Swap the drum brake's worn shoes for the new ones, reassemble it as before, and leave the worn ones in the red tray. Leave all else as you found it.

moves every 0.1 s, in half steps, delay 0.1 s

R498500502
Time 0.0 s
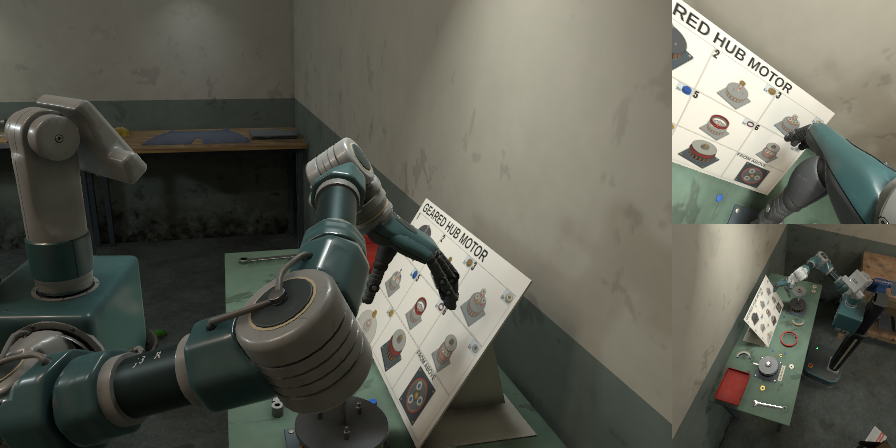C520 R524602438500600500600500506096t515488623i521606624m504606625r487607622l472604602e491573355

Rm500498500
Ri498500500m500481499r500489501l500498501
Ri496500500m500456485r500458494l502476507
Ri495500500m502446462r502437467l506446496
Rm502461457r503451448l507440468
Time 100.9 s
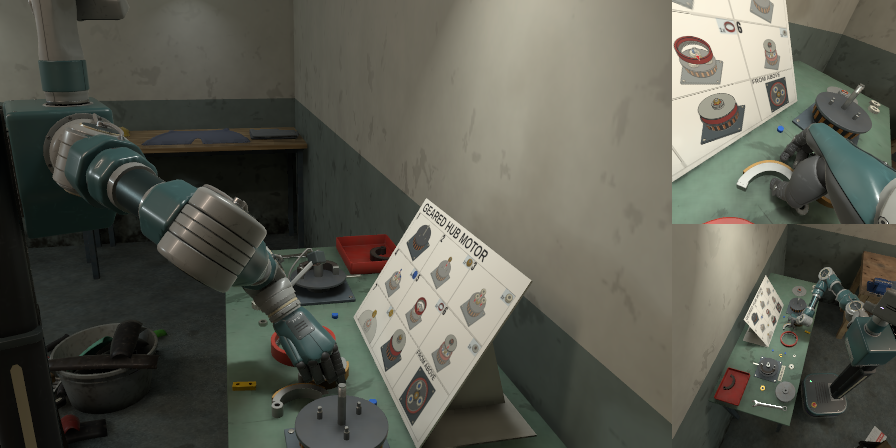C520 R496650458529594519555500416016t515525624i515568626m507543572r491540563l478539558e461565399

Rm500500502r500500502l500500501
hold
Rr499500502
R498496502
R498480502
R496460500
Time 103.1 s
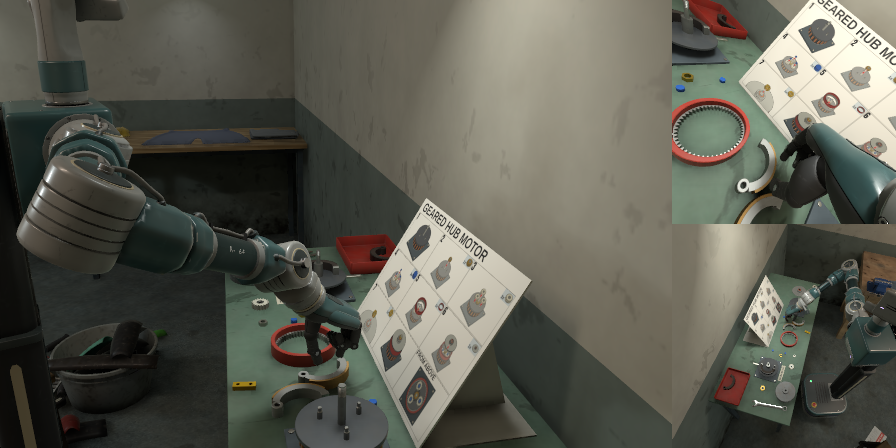C520 R495638456494600506578501563016t515525624i515568626m507543574r490540566l478539559e434550381

R498500502502456500500
R498500502502456500500
R498502502502450504500
R498500502501446506500
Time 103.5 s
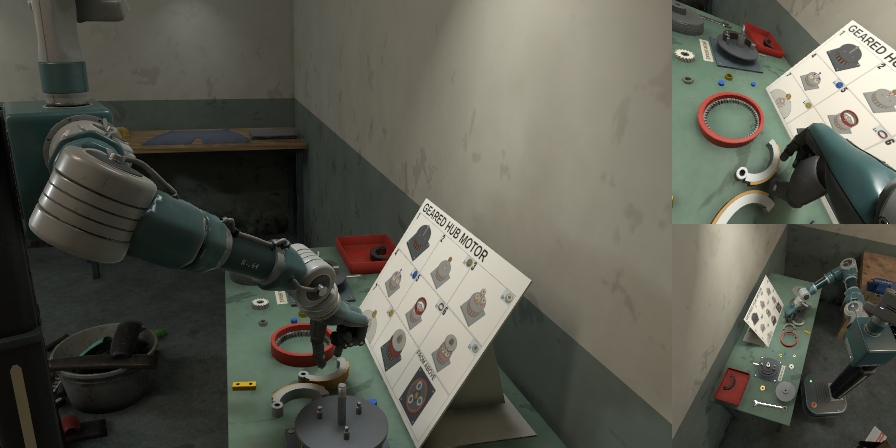C520 R496639456491599505553501585016t515525624i515568626m507543574r490540566l478539559e437551382

R498500504505442515500
R500502502509434529500
R504502504508430541500
R503500506504428545500
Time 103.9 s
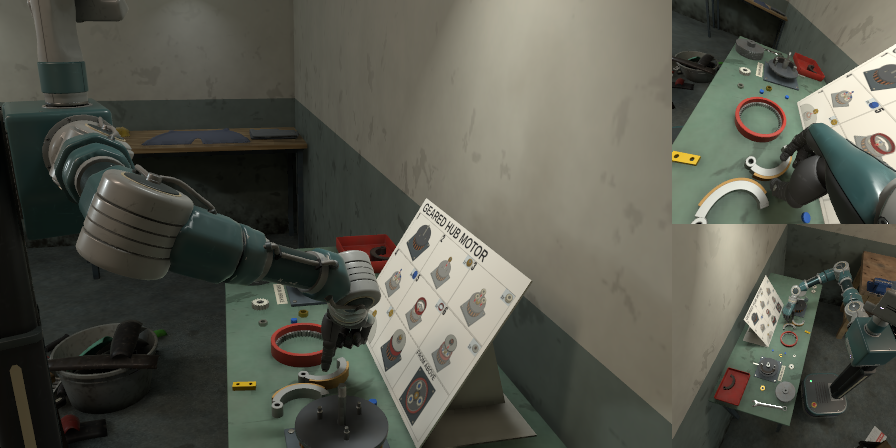C520 R495639456471596502508501600016t515525624i515568626m507543574r490540566l478539559e450559389

R501500506499434536500e589548577
R498500504496446522500
R494500501495464510500
R494500499498484504500
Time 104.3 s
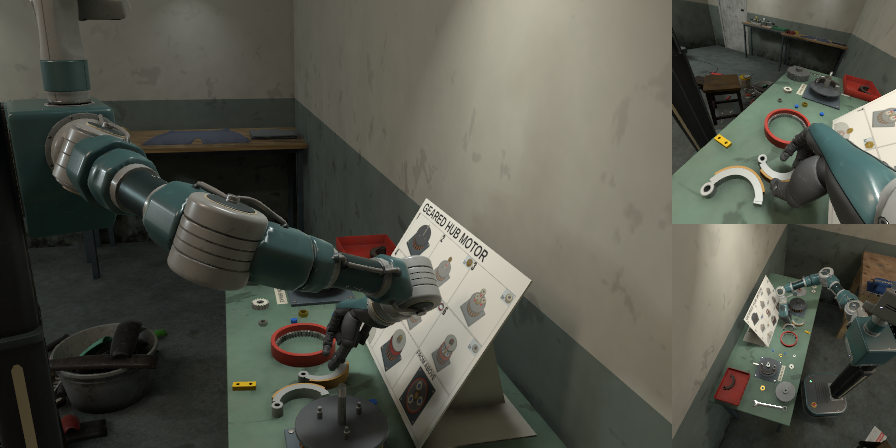C520 R495639457456589486468499595016t515525624i515568626m507543574r490540566l478539559e463566401

hold
R498498500498500500500
hold
hold
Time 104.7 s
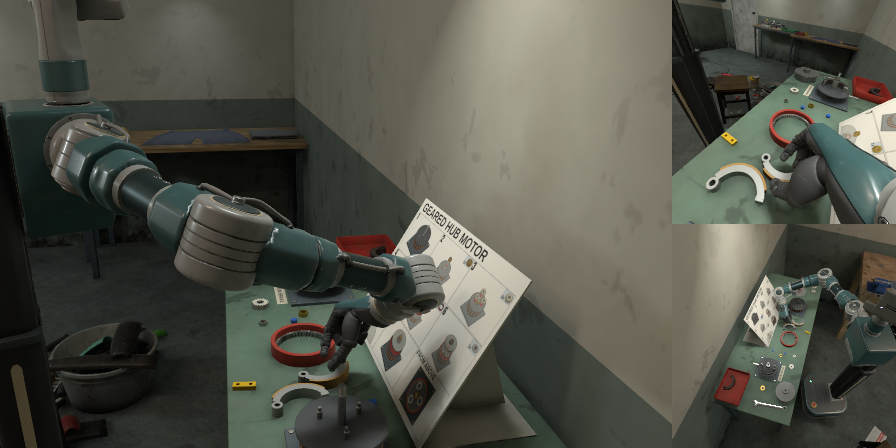C520 R495639456456588484467500594016t515525624i515568626m507543574r490540566l478539559e464567402

hold
R496518502
R494536501500498500500
R494540501
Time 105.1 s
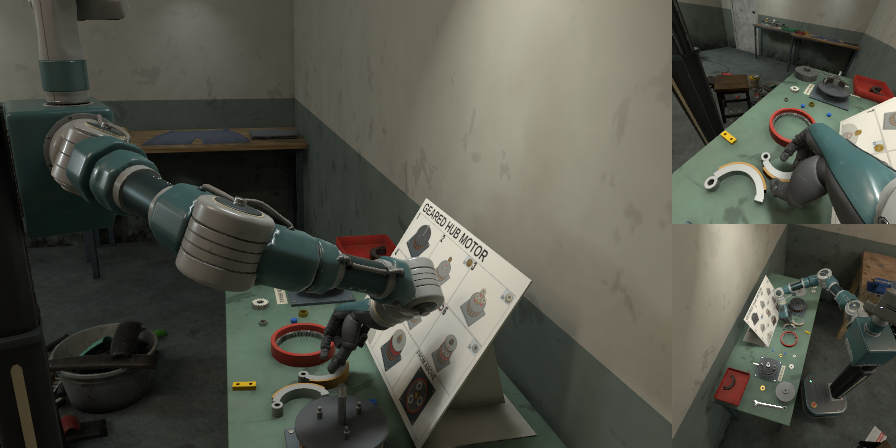C520 R495643456456588484466500594016t515525624i515568626m507543574r490540566l478539559e465568403

R498534502
R496530502
R496524500
R496514500
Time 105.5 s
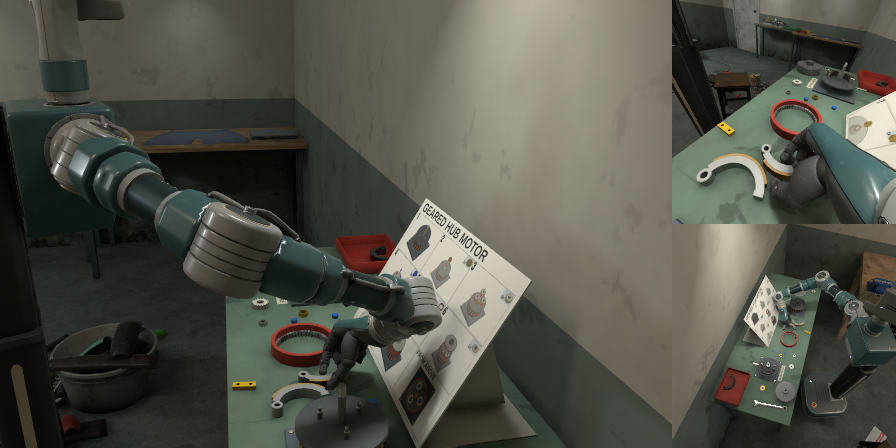C520 R495650456456588484466500594016t515525624i515568626m507543574r490540566l478539559e466571405

hold
hold
Rt500503500i500496500
Rt500505500i500494500
Rt500505500i500493500
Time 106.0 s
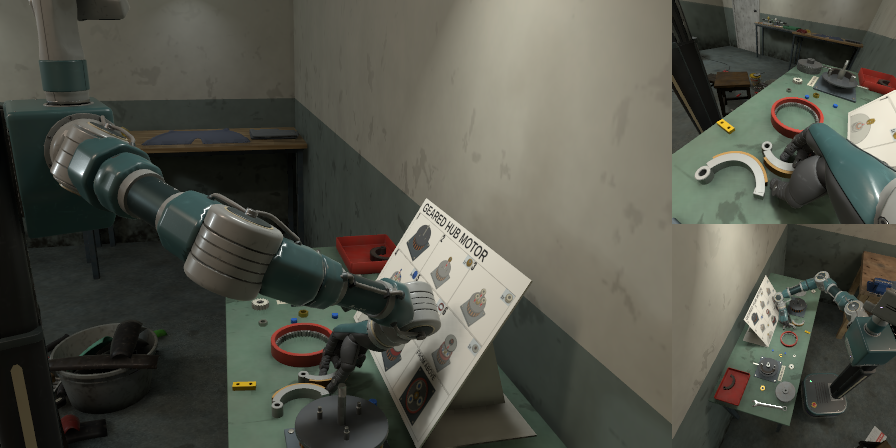C520 R495650456456588484466500594013t515527624i515566626m507543574r490540566l478539559e466571405

Rt500504500i501493500
Rt500504500i501493500
Rt500504500
Rt500504499i501494498
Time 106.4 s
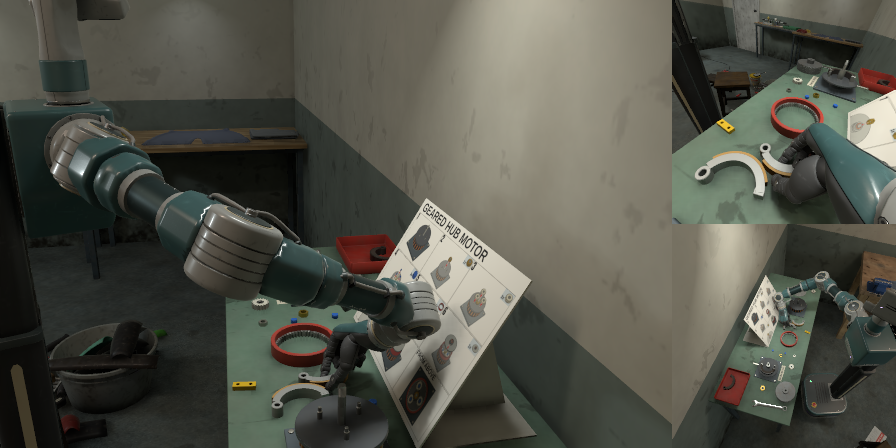C520 R495650457456588484466500594005t515531625i516559626m507543574r490540566l478539559e466571405

Rt501514495i503484493m500500498r500500498l501500498
Rt502524490i504475488m500500497r500500497
Rt503527489i505474488m500500497l501501497
Rt503527489i504474487m500500497r500500497
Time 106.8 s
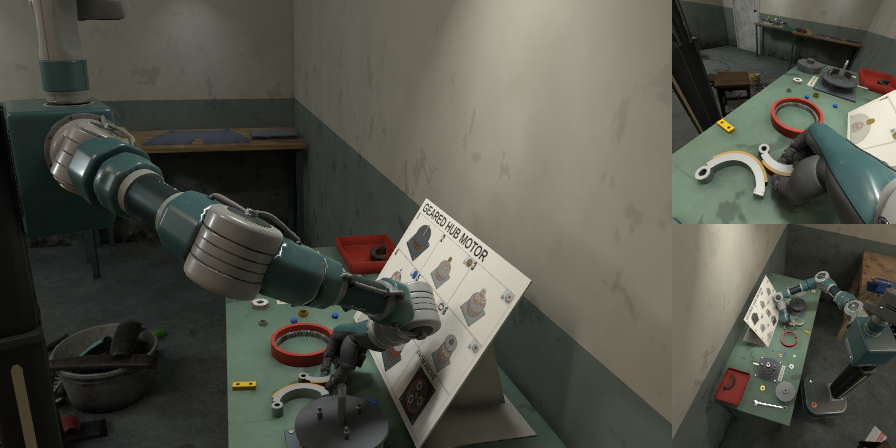C520 R495650456456588484466500594003t515533624i518557625m507543572r490540564l479539557e466571405

Ri504473487m500500497r500500497l501500498
Rm500500497r500500497l500500498
R498496500t505526489m500500497r500500497l500500498
R498480500
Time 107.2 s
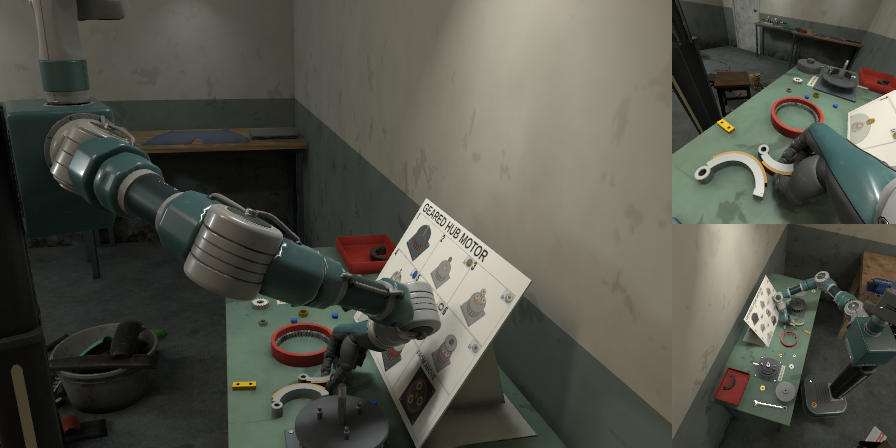C520 R495650456456588484466500594002t514533624i516557625m507544568r490540560l479540555e466571405

R498462502m500500497r500501497l500501498
R497448506
R497442512m500500497l500501498
R493448533500504500500
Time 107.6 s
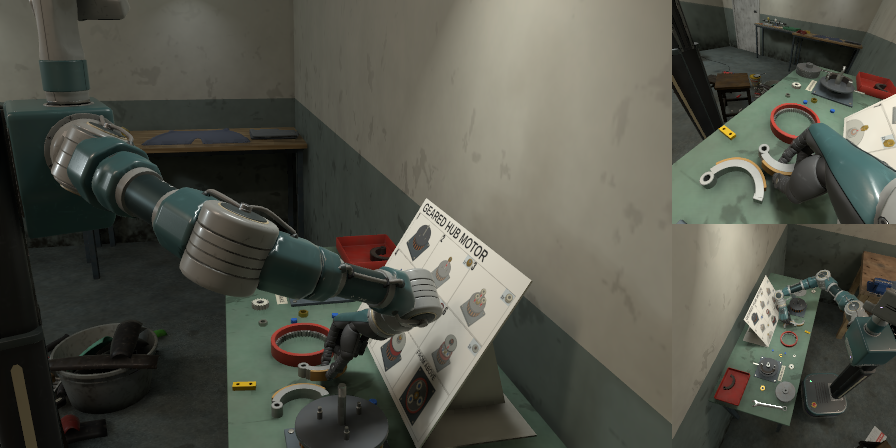C520 R495642457456588484466500594002t515533624i516558625m507544565r490541557l478541552e464568403

R490458561500510500500m500501498r500501499l500501499e506490505
R487470589500514500500e515494515
R488476607502516500500e520502524
R485478613502516500500r500502499e525508533
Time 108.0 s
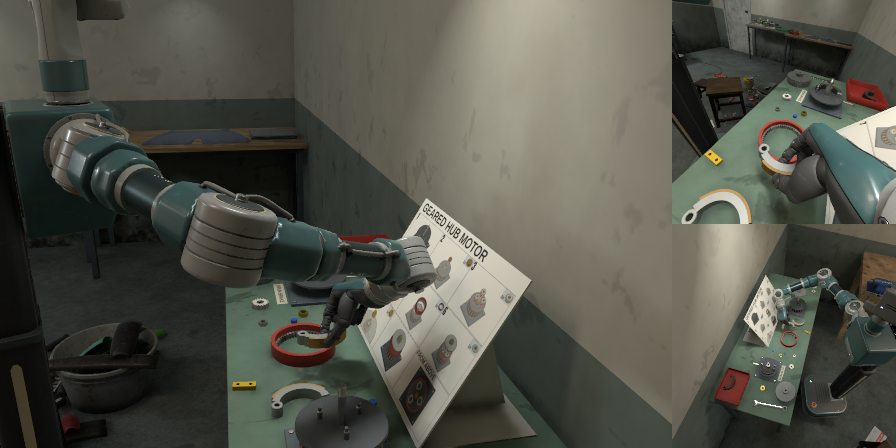C520 R493634472455588487473500596003t515533624i516558625m507545563r490542556l478542551e467567406

R485478613500516500500e525508535
R485480615500518498500e528508541
R485480615502518498500e530506545
R483480613502516500500
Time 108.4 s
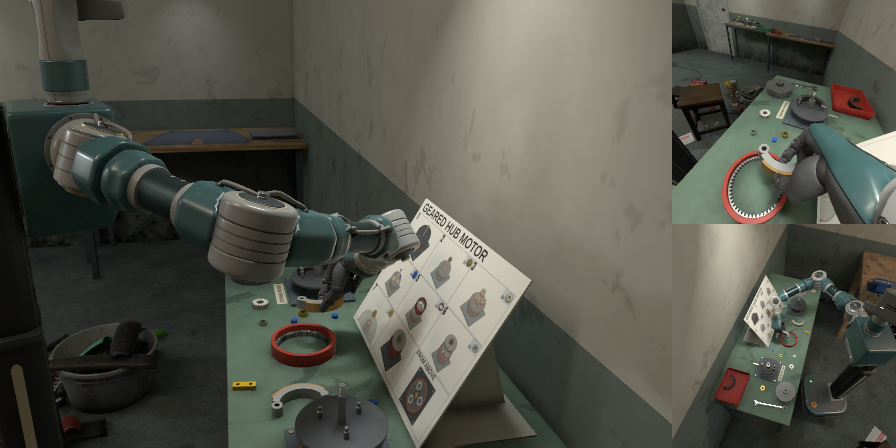C520 R491630497454588493485500599003t515533624i516558625m507545563r490543556l478542551e473568415

R485478613500516500500
R485478613500518498500
R485478613502518498500e528502563
R483480609502516498500e526494563
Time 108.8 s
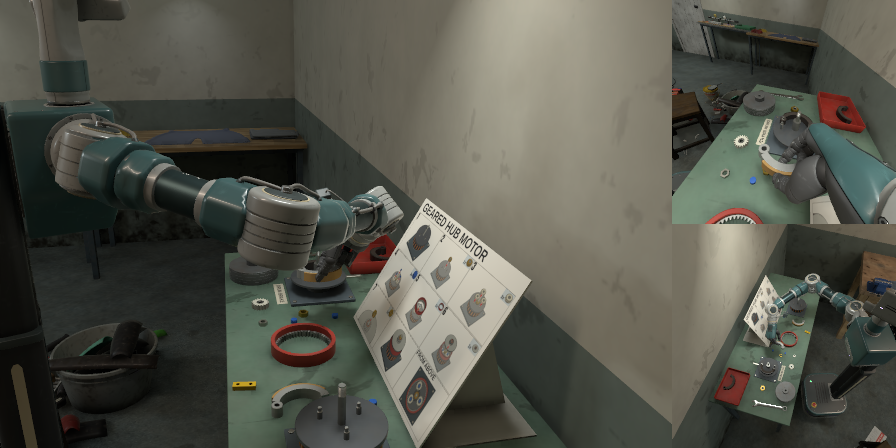C520 R488625522453588499498500600003t515533624i516558626m507545563r490543556l478542551e480569427

R486484601502516498500
R489508573500512500500
R492532543500508500500
R494542518
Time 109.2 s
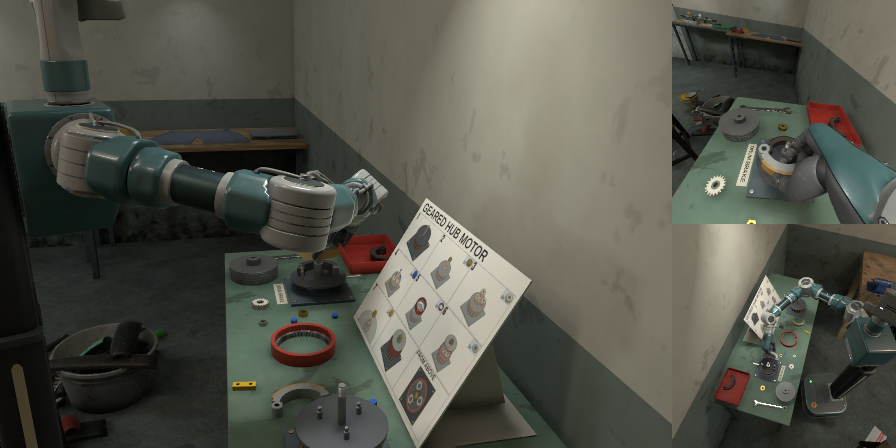C520 R486625541453588503507500600003t515533624i516558626m507545563r490543556l478542551e484570439

R498538504
R498522500
hold
hold
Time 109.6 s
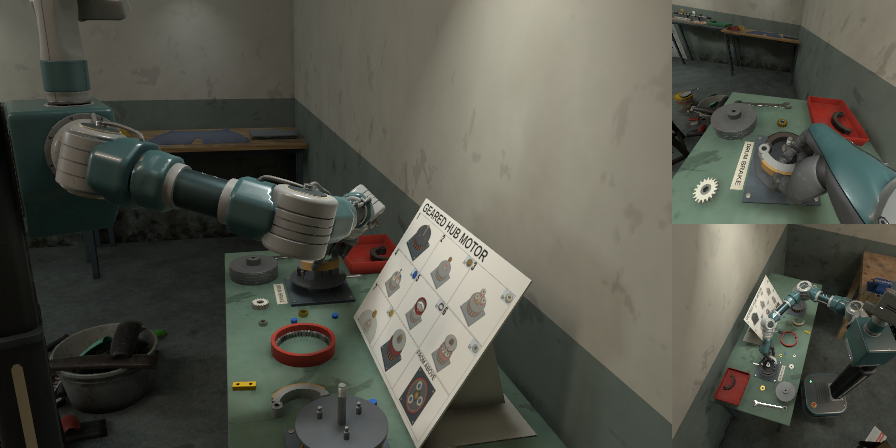C520 R486632542453588504508500600003t515533624i516558626m507545563r490543556l478542551e483573440

hold
R496500500500506496500
R494502501503512492500
R494502501503516492500
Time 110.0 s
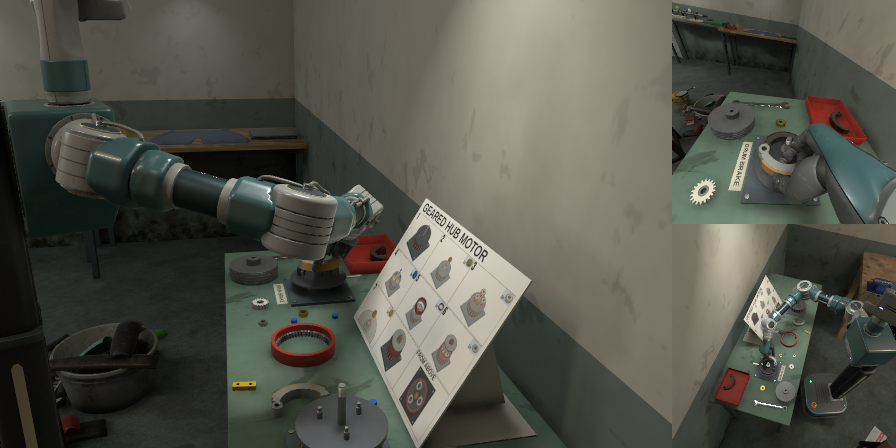C520 R486632543456589507513499599003t515533624i516558626m507545563r490543556l478542551e483573438

R494500501503514494500
R496498502502508496500
hold
hold
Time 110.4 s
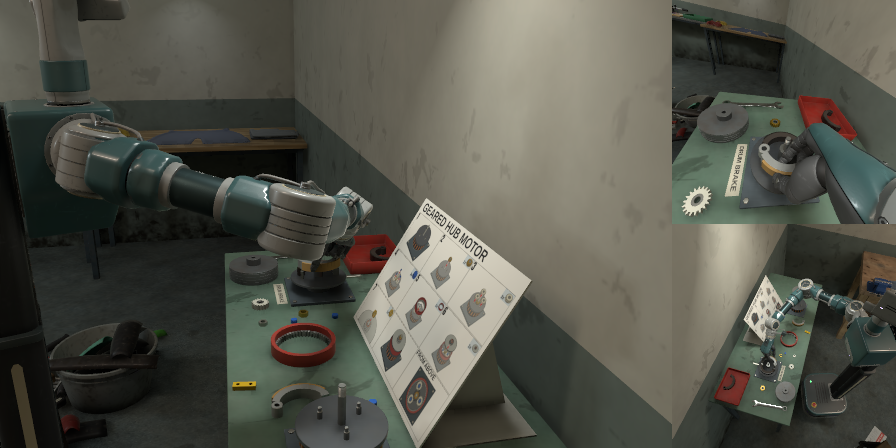C520 R485632543459591511519497598003t515533624i516558626m507545563r490543556l478542551e483572436

hold
R498504500
R498510500
R496512502500500502500e501502506
R496512502
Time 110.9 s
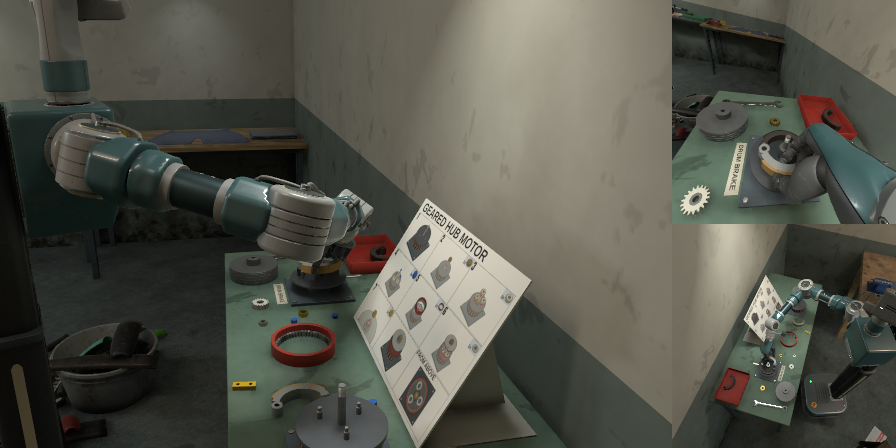C520 R485634543458590511519497598003t515533624i516558626m507545563r490543556l478542551e483572436

R498510502
R498510500
hold
R496502500
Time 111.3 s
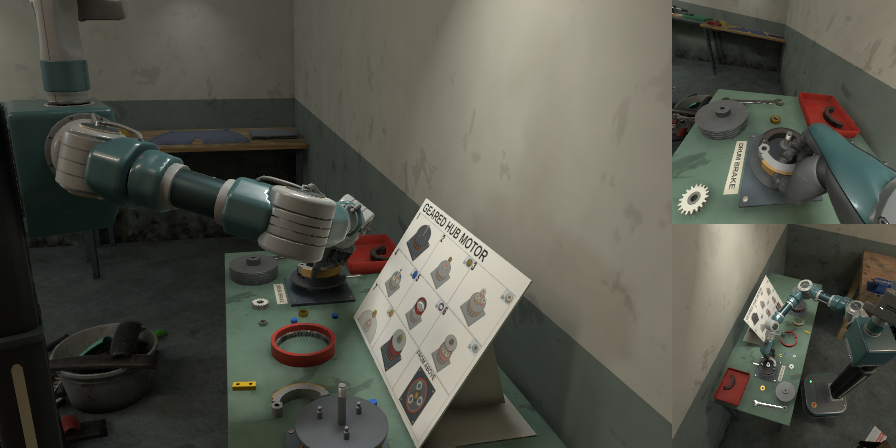C520 R486636543458590511519497598003t515533624i516558626m507545563r490543556l478542551e483573437

hold
hold
R498506502500498498500
R498512504500494498500
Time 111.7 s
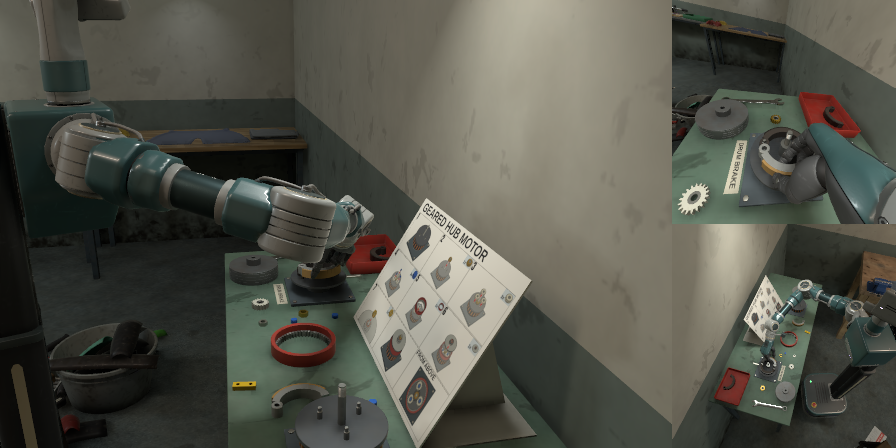C520 R486637543458590511519497598003t515533624i516558626m507545563r490543556l478542551e483573437

R498514504500492498500
R500512504500494500500t504520493i504479491
R498508502t501507498i501493498
Rt500499500i500501500
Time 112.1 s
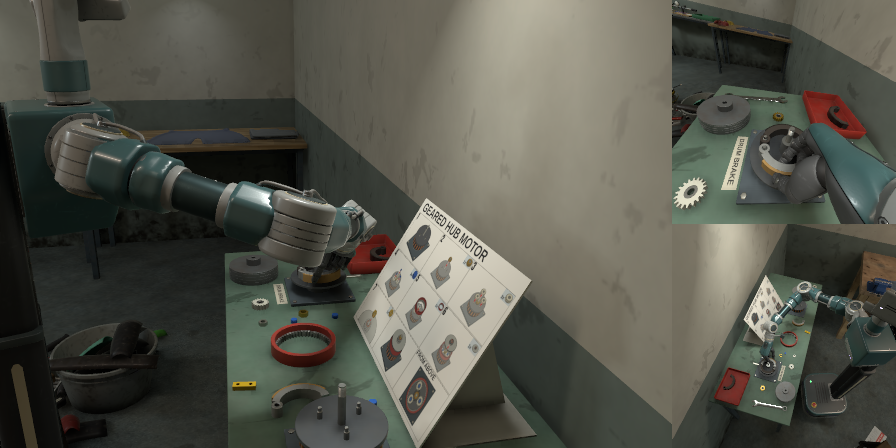C520 R486640544458590509515497599004t515533624i516558626m507545563r490543556l478542551e482576439

Rt500499500i500501500
R498498502500500498500t500499500i500501500
Rt500498500i500502500
hold
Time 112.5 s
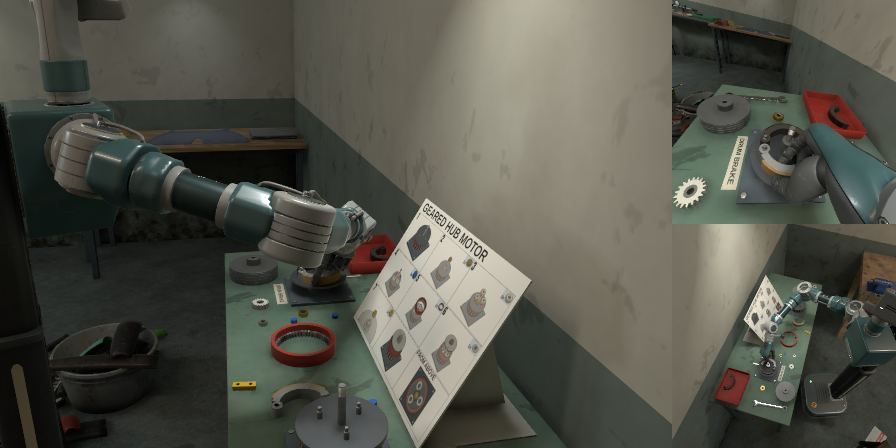C520 R486640544459591509515497599008t515530624i516561626m507545563r490543556l478542551e483576439

hold
Rt500498500i499504500m500499503r500498502l500499502
Rt500497500i499506499m500500504r500499504l500499503
Rm500498505r500497504l501498505
Ri500503500m499499507r500499505l501499503
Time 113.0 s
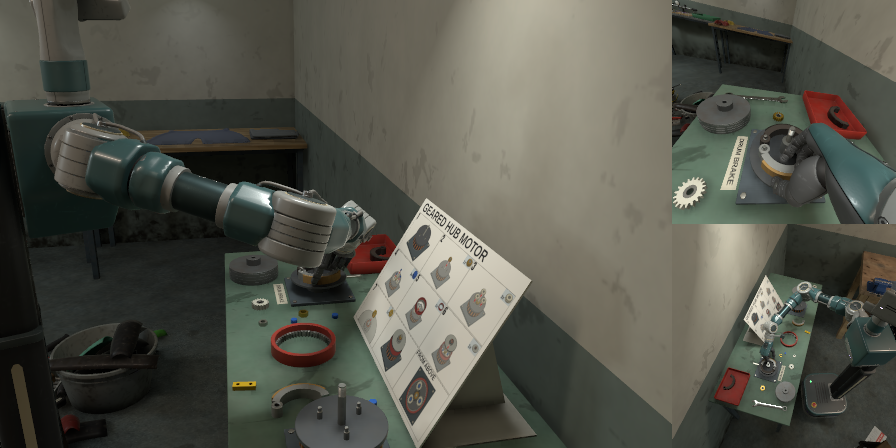C520 R486640544459591509515497599013t515527624i515565625m507544567r490541559l478541554e483576439

Rm499500504r500500504l501498503
Rm500501504r500500504l501499503
Ri500502500m500500502
Rm500500502r500500502l500500502
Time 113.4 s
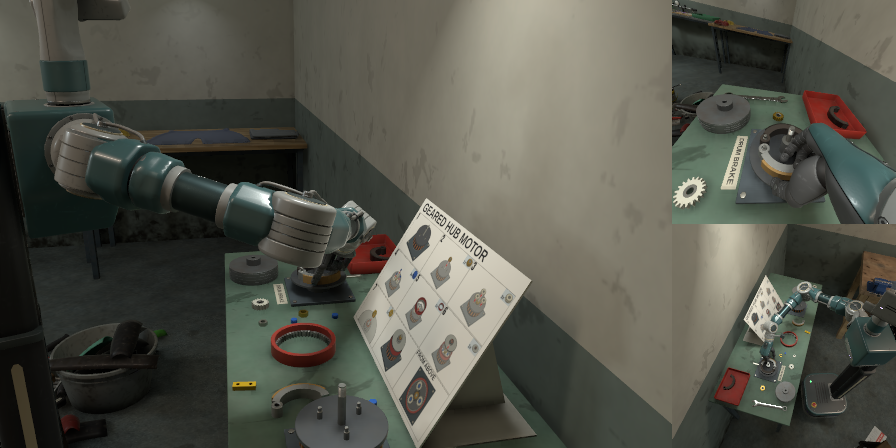C520 R486640543459591509515497599013t515526624i515566625m506543573r490540565l479539559e482576439

Rm500500502r500500502
R496496502
R496482502
R498462502
R496446502i499503501
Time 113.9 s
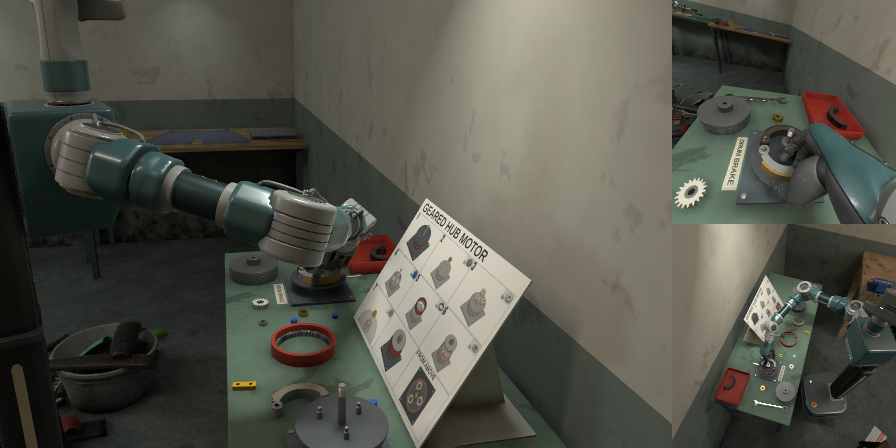C520 R486636544459590509515497599014t515526624i515568625m506543574r490540566l479539559e483574438

R496442502500496500500i499500500
R495442514500488500500i500499500e509476515
R493446529498478500500
R489462555496462500500t501504500i501494499m500500499r500500499
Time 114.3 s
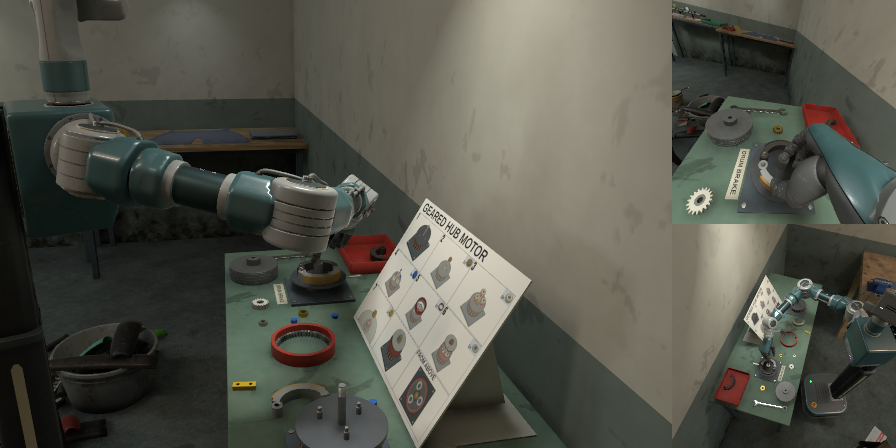C520 R485624546458591505506497600014t515526624i515568626m506543574r490540566l479539559e485569441

R485478575496446500500t500501500i500498500m500501500r499500500
R482490583496438500500t500504499i500495499r500500499
R481500576496440500500t500499500i500502500m500500501r500500501
R483522551498458498500i500502500
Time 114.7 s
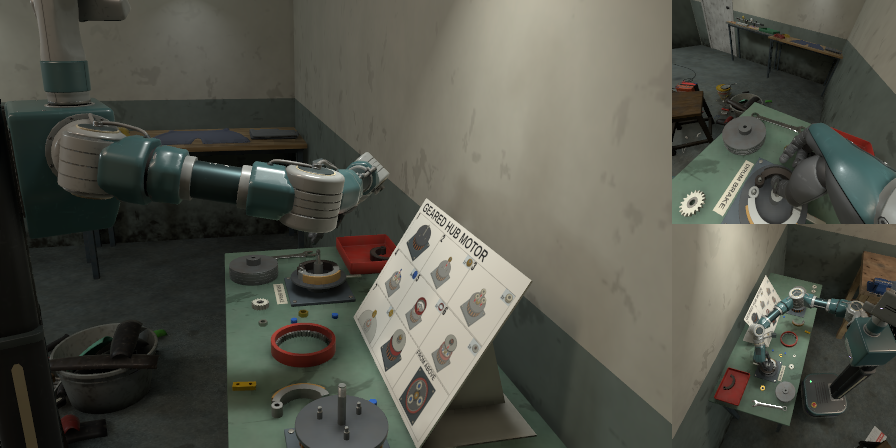C520 R482621562460590485464500593009t515529624i515564625m507544574r490540566l479539559e485571471

R490542523500480498500t500498501e486516559
R496548504500494500500
R498540500500498500500
R498522502r500500499
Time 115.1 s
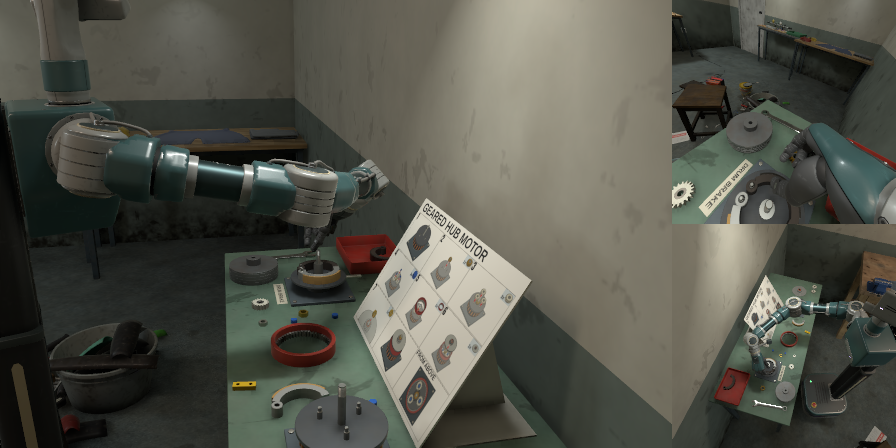C520 R481631565462590481455500589012t515527624i515566625m507543575r490540567l479539559e483575479

R498506504
R496500502
hold
R498500498
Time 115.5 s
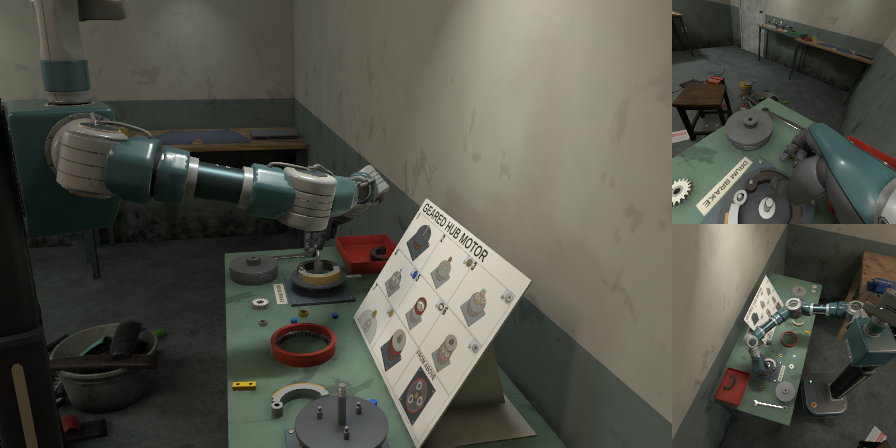C520 R481631565462591481455500589013t515527625i515566625m507543575r490540566l479539559e483576479

R496512500
R494524499
R494528499
R498526500
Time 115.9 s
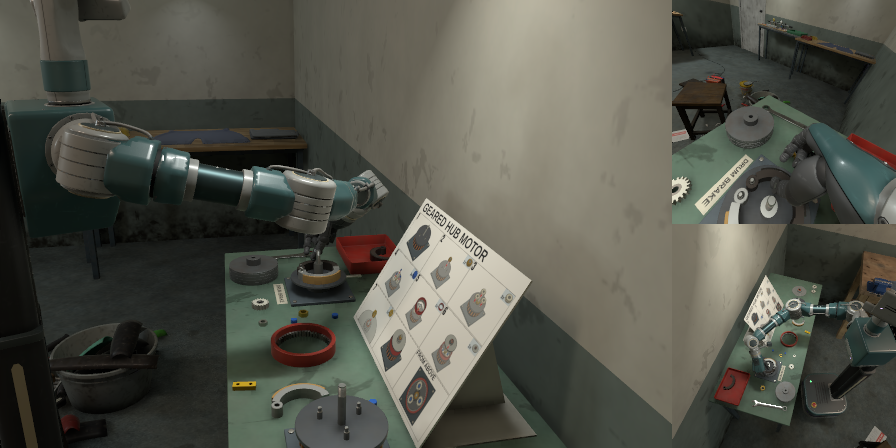C520 R481636565462591481455500589013t515527625i515566625m507543575r490540566l479539559e482578479

R498524500
R496522500
hold
R498504498t500499500
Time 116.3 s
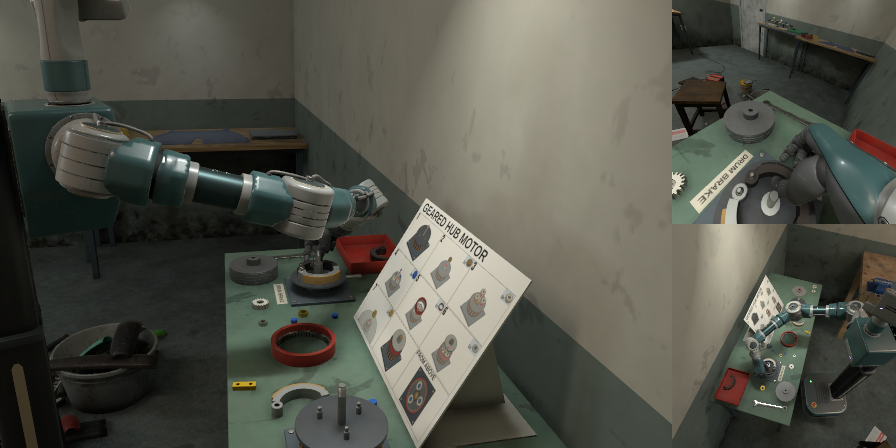C520 R481640565462591481455500589011t515528624i515566625m507543575r490540566l479539559e481580480

hold
Rt500505500i500497500
Rt500504500
Rt500504500i500496500
Rt500504500i500496500
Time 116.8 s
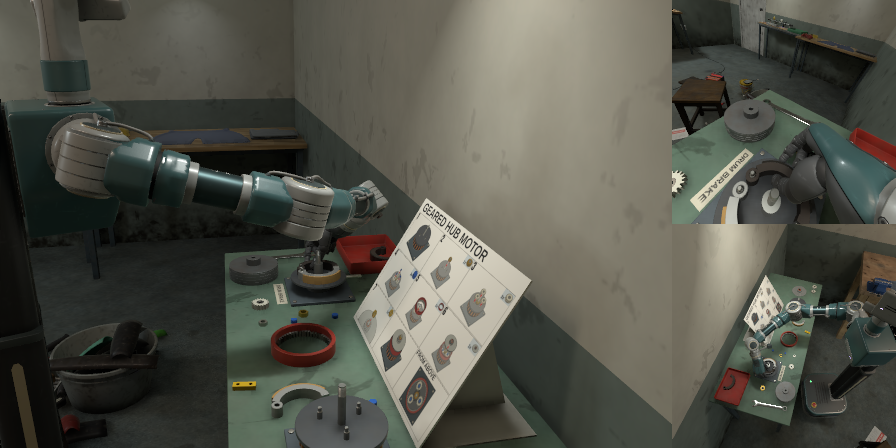C520 R481640565462591481455500589006t515532624i516564625m507543575r490540566l479539559e481580480

Rt500504500i500496500
Rt500499500i500496500
Rt501505498i501495498m500500499
Rt502517494i503485494m500500497r500500498l500501498
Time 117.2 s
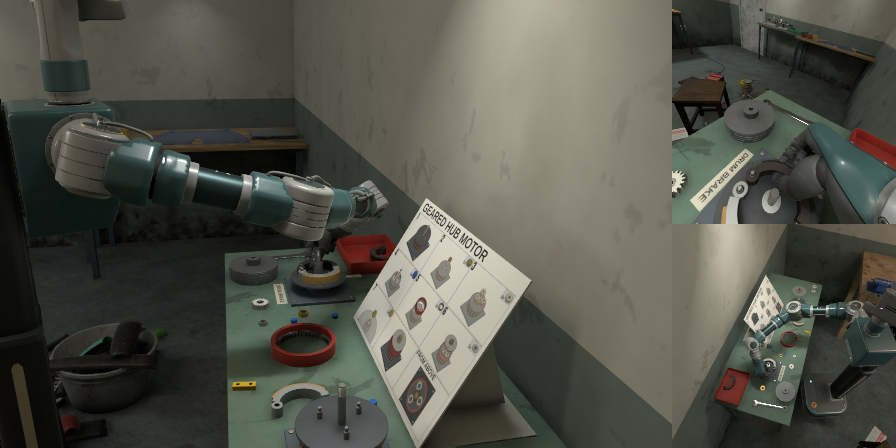C520 R481640565462591481455500589004t515533624i516560625m507543574r490540566l479539559e481580480

Rt503527489i504477490r500500497l501500497
Rt503528488i504476489m500500497r500500497l501501497
Ri502475489m500500497r500500497l501501498
Rt502524490i500474488m500500497r500500497l500500498
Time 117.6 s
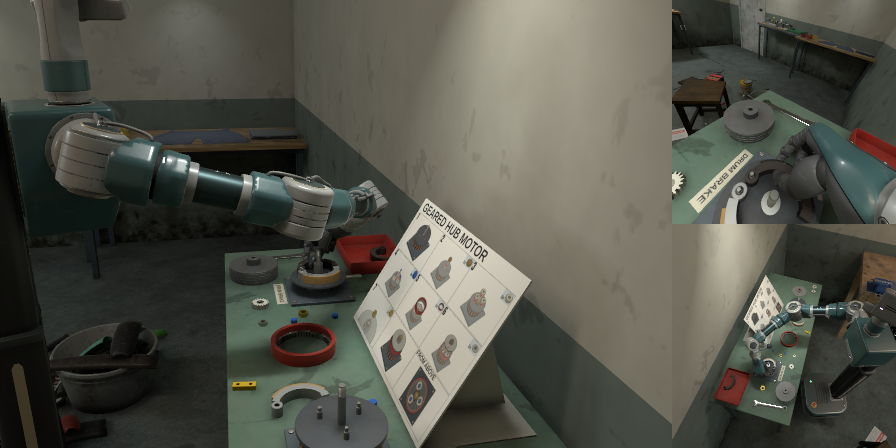C520 R481640565462591481455500589000t515537624i518560625m507544570r490540562l479540556e481581480

Rt504525489m500500497r500500497l500500498
Ri505475489m500500497r500500497l500500498
hold
R496488502m500500497r500501497l500501498
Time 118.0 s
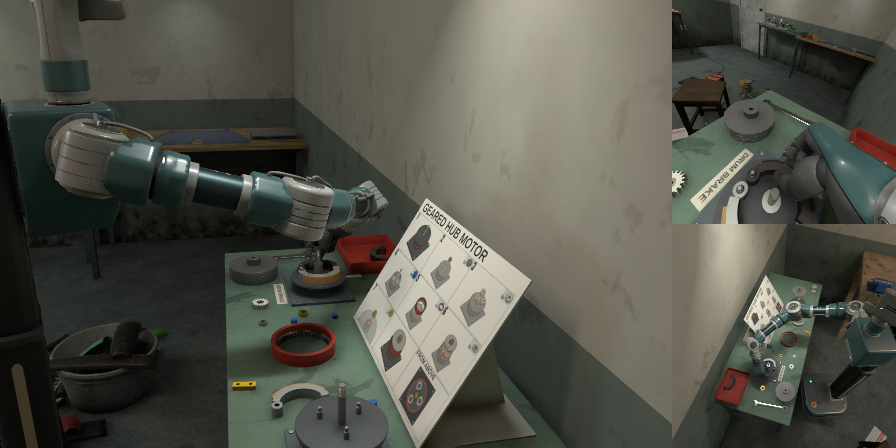C520 R481640565462591481455500589000t514536624i516560625m507544567r490540559l479540553e481581480

R496472502
R500454502m500500497l500501498e508472499
R500444504500502498500t505525489m500501498r499501499
R508450517500516498500
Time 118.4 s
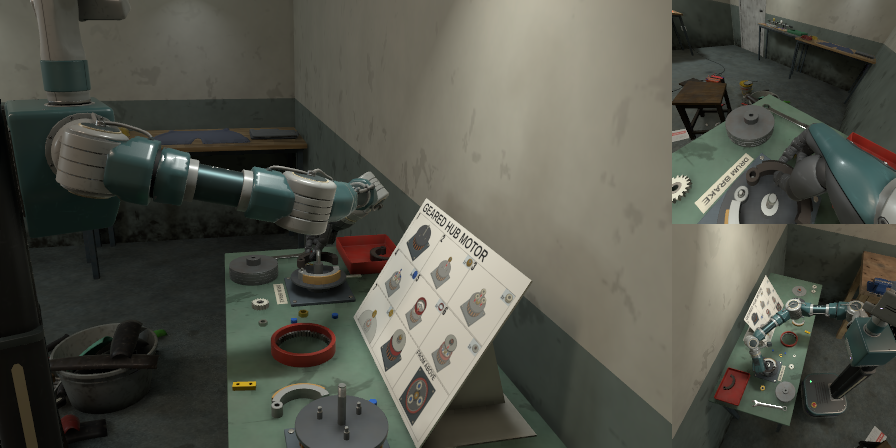C520 R481632565462591482456500590001t514536624i516560625m507544564r490541557l478541551e483575479

R523472536500536500500
R537494552500552500500r500502499
R544510563500562500500
R546516567500566500500e495498512
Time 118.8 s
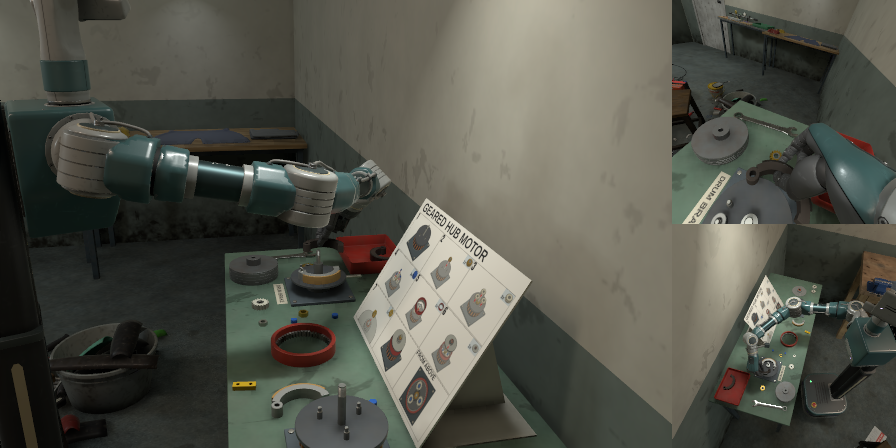C520 R489629576458591495489500599001t515536624i516560625m507545563r490543556l478541551e483575479

R544518567500568500500e496492520
R546518567500568498500e494492525
R544520567500568498500e491486533
R544520569500568498500e487476553
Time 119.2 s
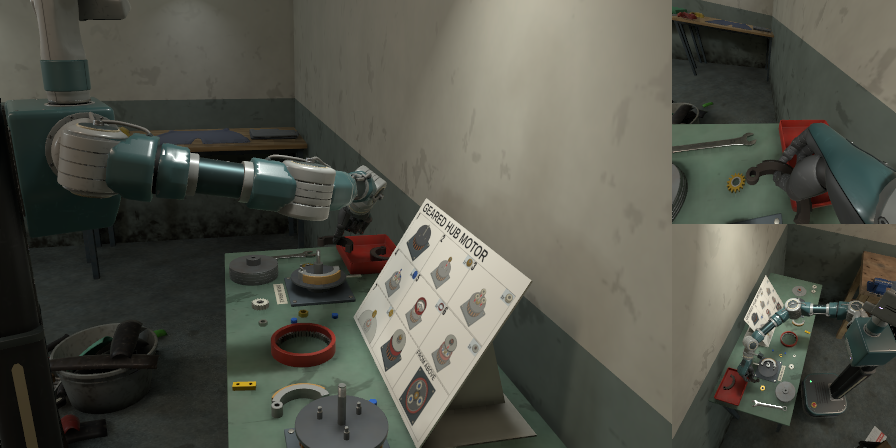C520 R499634591460590516539501592001t515536624i516560625m507545563r490543556l478541551e482572485

R544518569500568498500
R542518566500566496500
R538518562500564496500
R531512553502554498500
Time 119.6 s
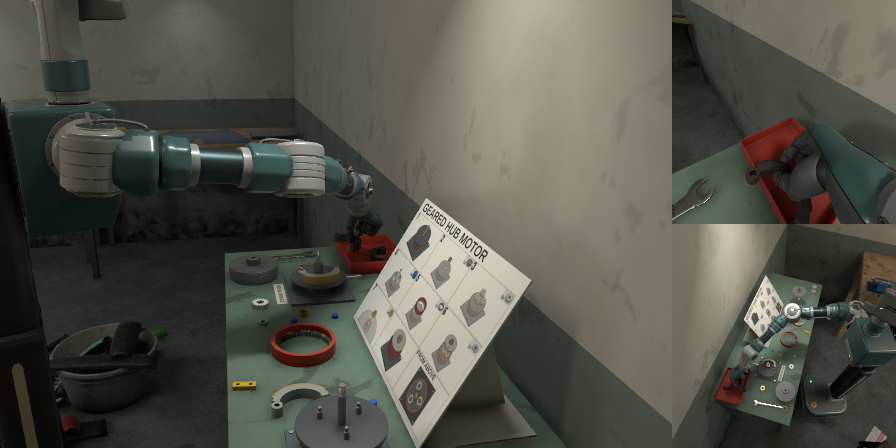C520 R510638606473591532577501563001t515536624i516560625m507545563r490543556l478541551e476566501

R522506538502538498500
R512504521500522498500
R503502506498510498500
hold
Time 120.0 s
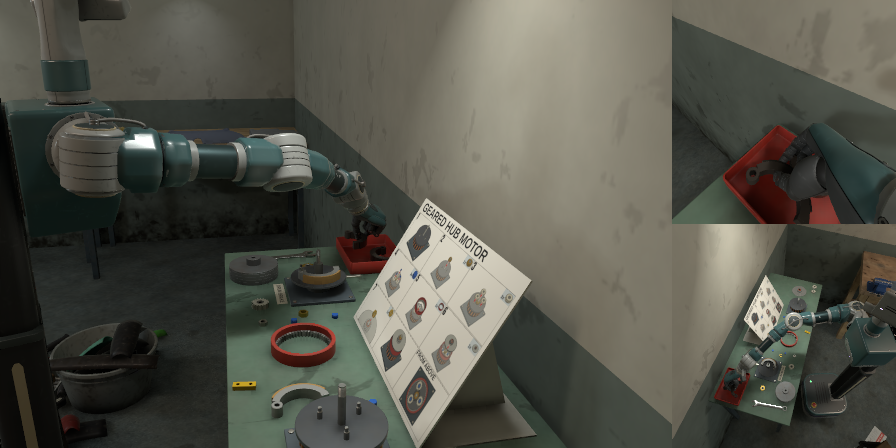C520 R514639612480590537588500547001t515536624i516560625m507545563r490543556l478541551e471567509

R496496498
hold
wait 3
R494500497
hold
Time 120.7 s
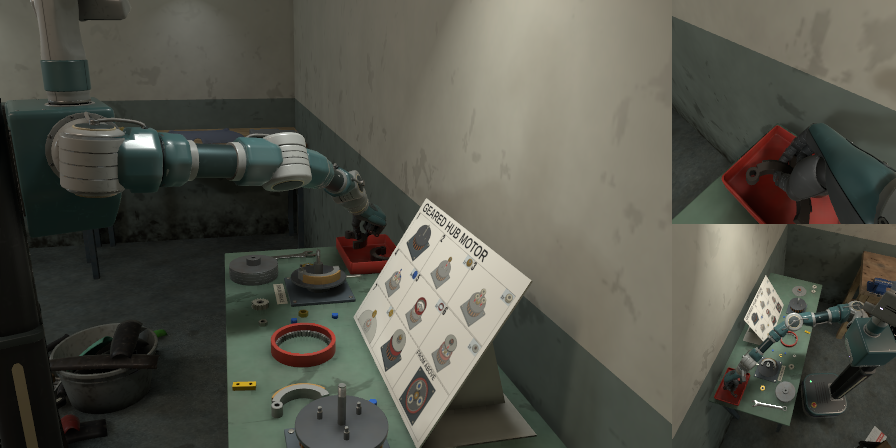C520 R514639612480591537588500547001t515536624i516560625m507545563r490543556l478541551e471567509

R496498496
hold
hold
R494512499e494526499
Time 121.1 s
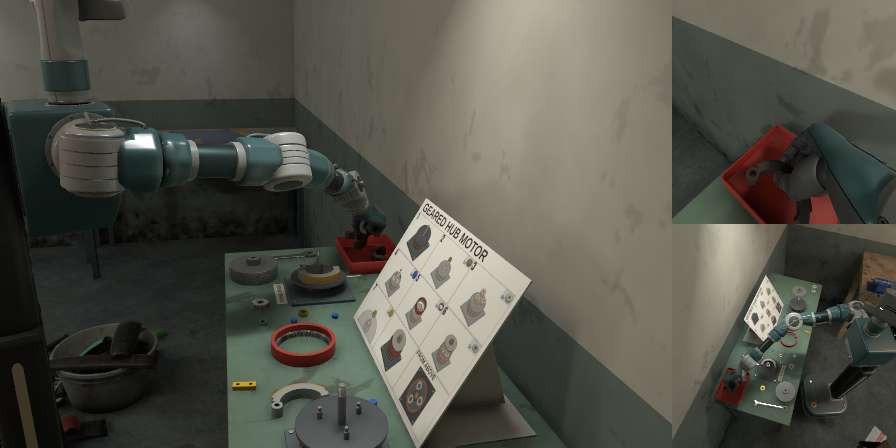C520 R514639611480591537588500547001t515536624i516560625m507545563r490543556l478541551e471567509

R492526499e492544501
R494534497e488546501
R496532498t506525489e483542504
R494530497e483538506
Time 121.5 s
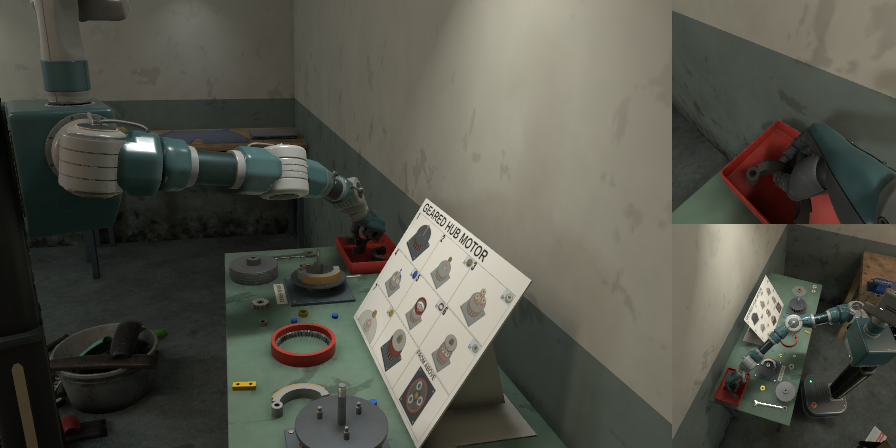C520 R513645611480591537588500547001t515536624i516560625m507545563r490543556l478541551e469575509

R494526497t504519492i504481492
R494514497t500507498i501493498
Rt498500500i499500500
R496500498t498499500i499501500
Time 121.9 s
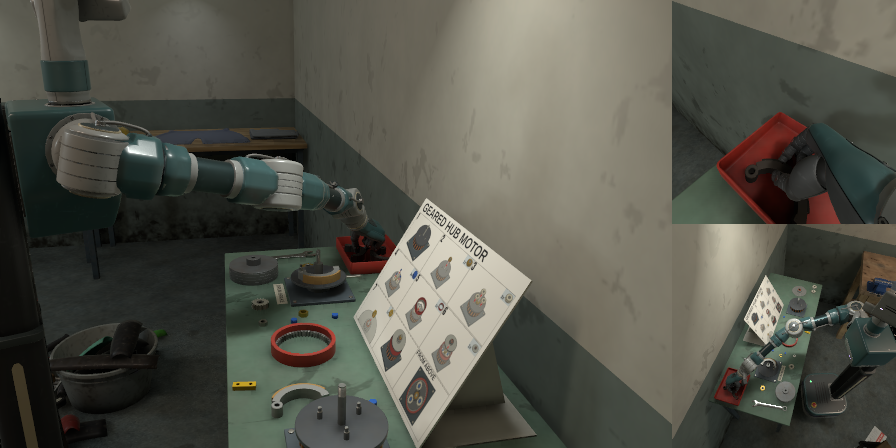C520 R513649611480591537588500547002t517535624i516560625m507545563r490543556l478541551e468578510

Rt499499500i500502500
Rt499498500i500502500
Rt499493500i499506500m500500502r500499501l500499501
Rm500499505r500499502l501498503
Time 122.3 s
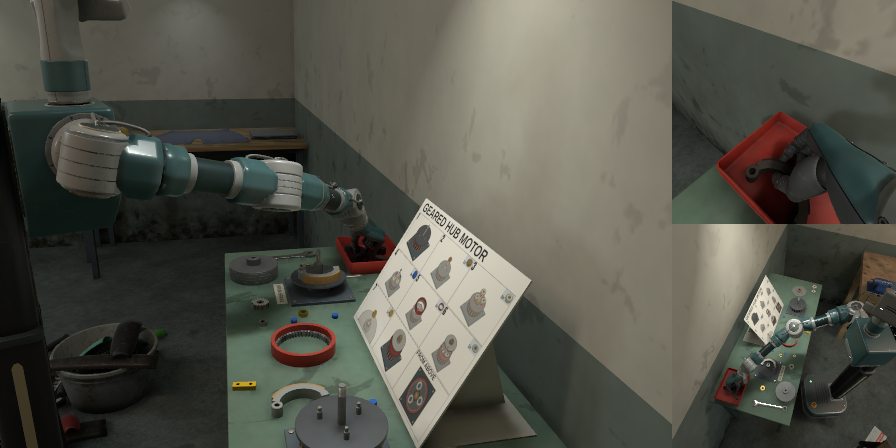C520 R513650611480591537588500547006t515533624i516563625m507545563r490543556l478541551e467579510

Rt500495500i500503500m500499504r500498506l501498505
Rm500498505r500499504
Rm500498504r500497504
Rm500499504r500498504l500500502
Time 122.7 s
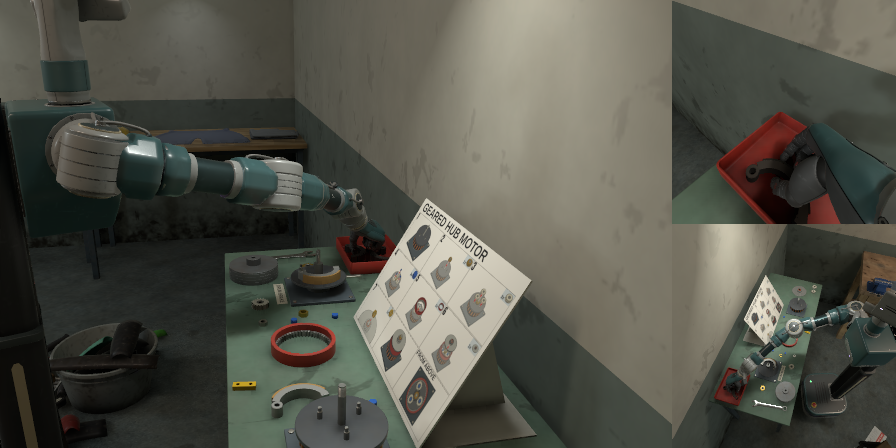C520 R513650611480591537588500547013t515527624i515568625m507543569r490541561l479539556e467579510

hold
Rm499501502l500500502
Rr500501501
R494494497r500501501l500500502
R494478497m500501502r500501501
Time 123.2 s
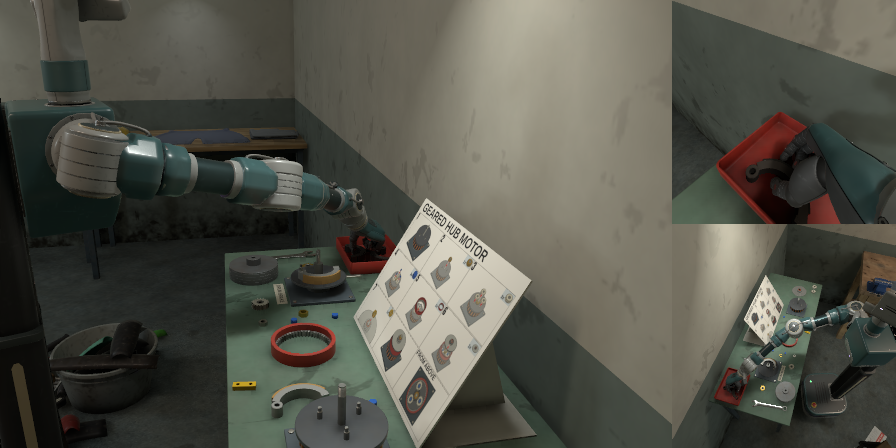C520 R513650611480591537588500547014t515526624i516568625m506543573r490540565l478539558e468578510

R496458498e515486485
R496442498
R495434491
R493440473498496498500
